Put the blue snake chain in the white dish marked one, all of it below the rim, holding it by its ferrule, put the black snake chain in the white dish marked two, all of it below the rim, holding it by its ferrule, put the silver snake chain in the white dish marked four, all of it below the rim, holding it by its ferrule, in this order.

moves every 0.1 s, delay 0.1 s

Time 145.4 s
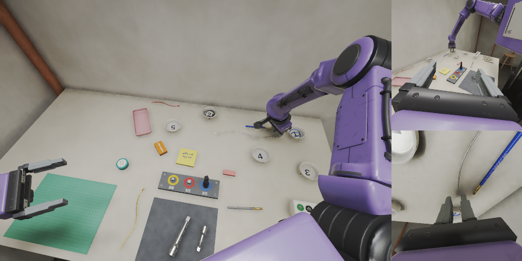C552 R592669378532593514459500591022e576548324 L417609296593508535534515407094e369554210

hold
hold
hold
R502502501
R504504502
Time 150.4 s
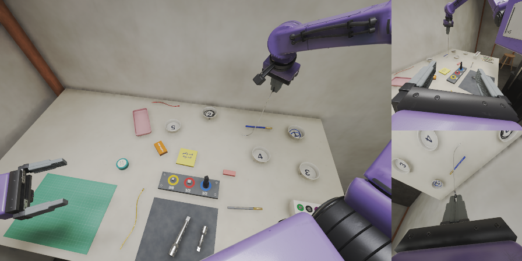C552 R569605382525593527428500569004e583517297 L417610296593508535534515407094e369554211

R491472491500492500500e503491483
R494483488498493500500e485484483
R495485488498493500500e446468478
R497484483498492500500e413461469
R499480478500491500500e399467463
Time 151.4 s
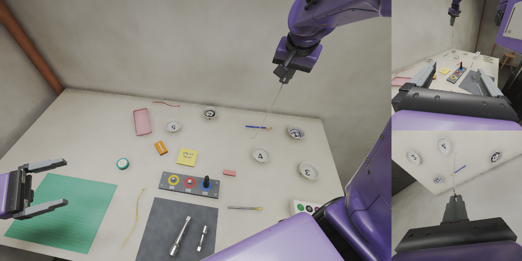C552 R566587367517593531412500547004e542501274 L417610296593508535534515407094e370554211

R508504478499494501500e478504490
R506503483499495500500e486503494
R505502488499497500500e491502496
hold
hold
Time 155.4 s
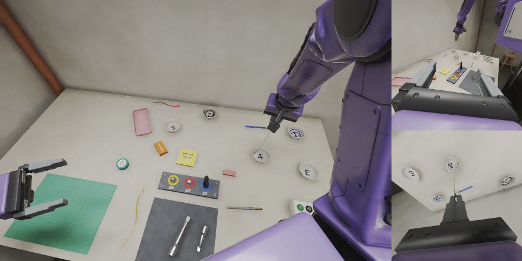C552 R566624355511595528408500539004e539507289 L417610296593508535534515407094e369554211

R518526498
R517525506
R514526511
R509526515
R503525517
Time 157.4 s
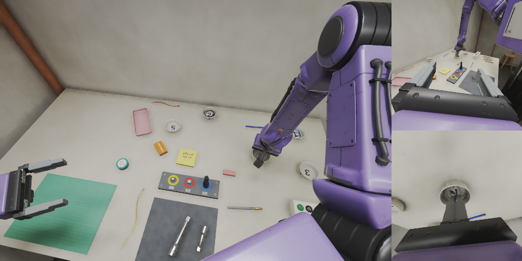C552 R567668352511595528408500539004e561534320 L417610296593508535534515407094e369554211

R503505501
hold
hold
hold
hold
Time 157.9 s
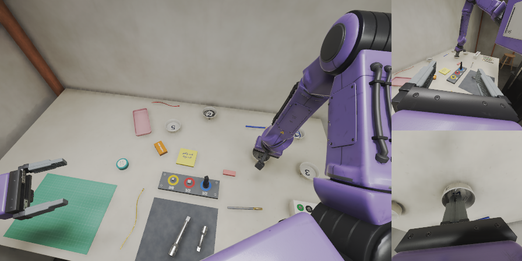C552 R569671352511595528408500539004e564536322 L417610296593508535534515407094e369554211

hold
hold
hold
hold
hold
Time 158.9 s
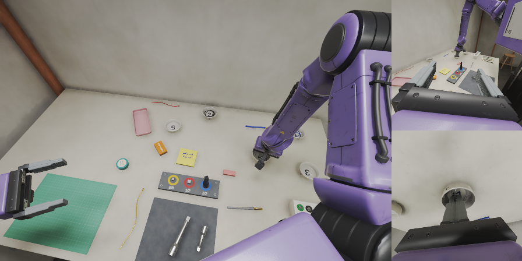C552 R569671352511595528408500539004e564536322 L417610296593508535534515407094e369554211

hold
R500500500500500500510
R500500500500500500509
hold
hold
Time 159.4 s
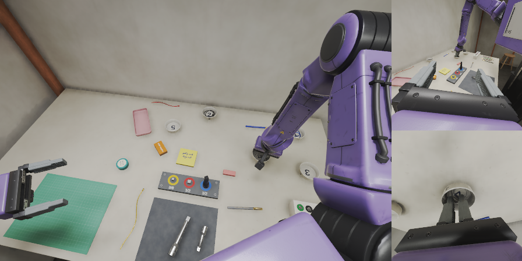C552 R569671352511595528408500539013e564536322 L417610296593508535534515407094e369554211

hold
hold
hold
hold
hold
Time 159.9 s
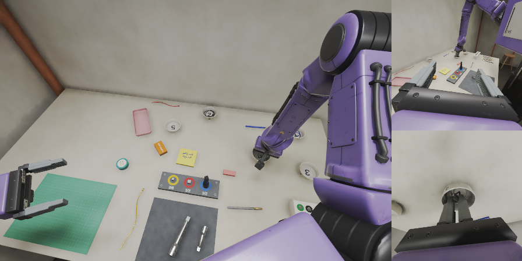C552 R569671352511595528408500539013e564536322 L417610296593508535534515407094e369554211

hold
hold
hold
hold
hold
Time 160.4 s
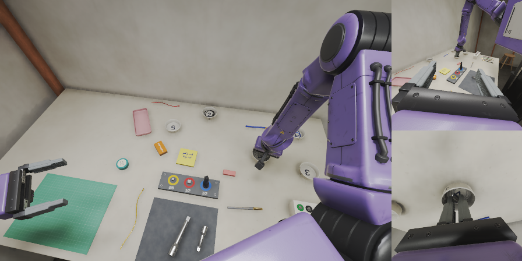C552 R569671352511595528408500539013e564536322 L417610296593508535534515407094e369554211

hold
hold
hold
R500494500
R500486500
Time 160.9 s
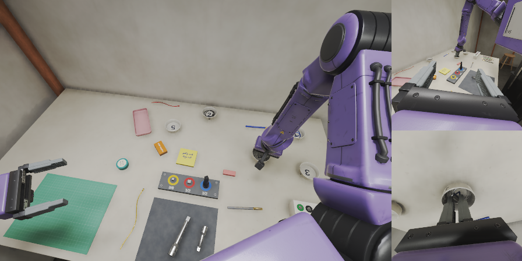C552 R569671352511595528408500539013e564536322 L417610296593508535534515407094e369554211

R500472500
R500462499500500500503
R499451498500498500500
R498444497500496500513
R495440493500492500500
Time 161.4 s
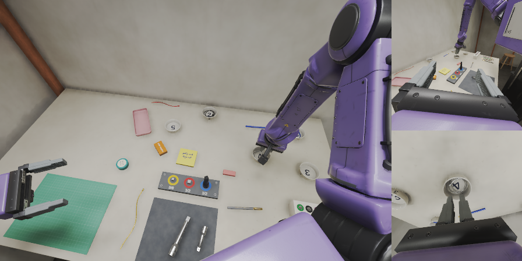C552 R569659352511595528408499538016e560526315 L417610296593508535534515407094e369554211

R492441489500488499515
R489447485500483499500
R488455485500481499506
R490467487500484500500
R493478491499488500500
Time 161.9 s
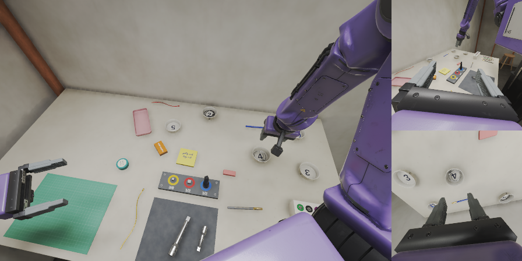C552 R565635348506595531402500520050e554508294 L417610296593508535534515407094e369554211

R497489495
R498495498
R499499500500499500500
hold
hold
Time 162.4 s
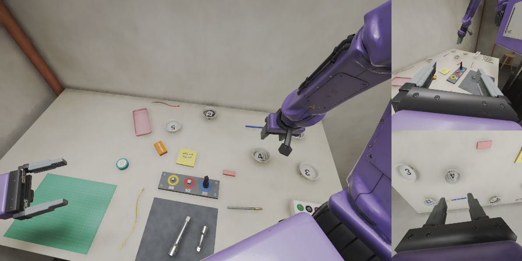C552 R563629345503595530400500510050e553504287 L417610296593508535534515407094e369554210

hold
hold
hold
hold
hold
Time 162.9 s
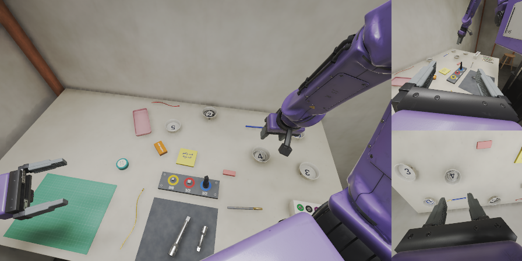C552 R563629345503595531400500509050e554504287 L417610296593508535534515407094e369554211

hold
hold
hold
hold
hold
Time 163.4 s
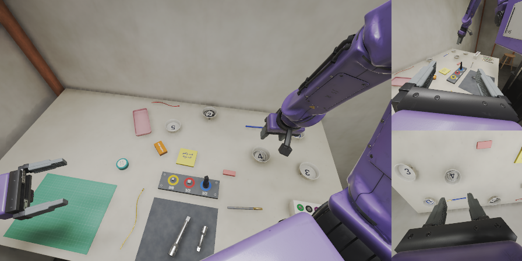C552 R563629345503595531400500510050e554504287 L417610296593508535534515407094e369554211

hold
hold
hold
hold
hold
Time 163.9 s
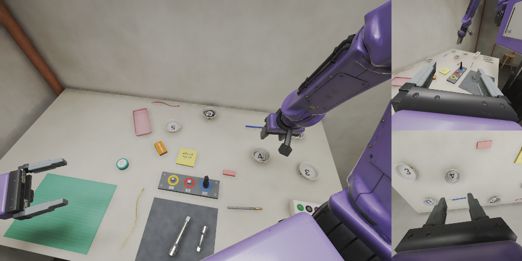C552 R563629345503595531400500510050e554504287 L417610296593508535534515407094e369554211

hold
hold
hold
hold
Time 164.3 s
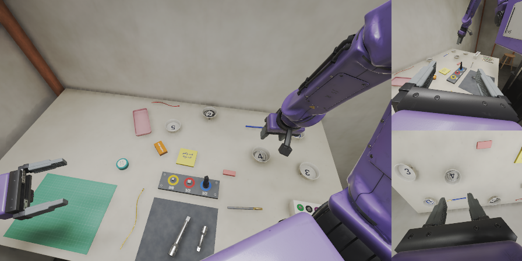C552 R563629345503595531400500510050e554504287 L417610296593508535534515407094e369554211

hold
hold
hold
hold
hold
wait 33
done
